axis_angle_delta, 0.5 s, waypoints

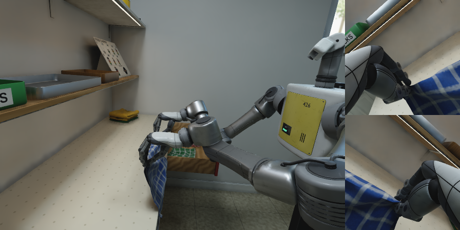R 705 -148 973, 45 -3 -89, 89 -6 45, 0, tips 16 36 134, 25 51 135, 7 53 136, -12 52 131. L 729 140 984, 46 -4 -89, -89 6 -46, 0, tips 17 -41 134, 25 -56 136, 6 -55 135, -11 -52 131. Base. Camera 681 741 1313, -5 -96 -26, -100 3 7

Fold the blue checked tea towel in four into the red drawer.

right position: 3.9 -0.2 -2.1; rotation: 0.08 1.00 0.00 2.8; thumb: 0.1 1.2 -0.3; index: -0.2 -0.6 -0.3; middle: -0.1 -0.6 -0.2; ring: 0.0 0.0 0.0
left position: 4.1 -0.2 -2.3; rotation: 0.09 1.00 -0.01 3.0; thumb: 0.1 -1.1 -0.3; index: -0.2 0.8 -0.3; middle: 0.0 0.3 -0.2; ring: 0.0 -0.1 0.0
base: 0.0 0.0 0.0
